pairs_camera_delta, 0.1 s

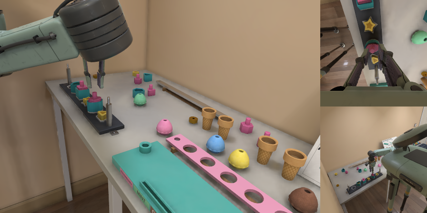R -226 -84 770, -6 91 41, 89 -13 43, 25. Base. Camera 370, 6 -91 -41

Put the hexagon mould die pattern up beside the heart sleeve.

position x=+5 y=-13 z=+28 rotation rx=-0.1 ry=+0.0 rz=+0.1 | base forward=+0 left=+0 turn_left=+0.0
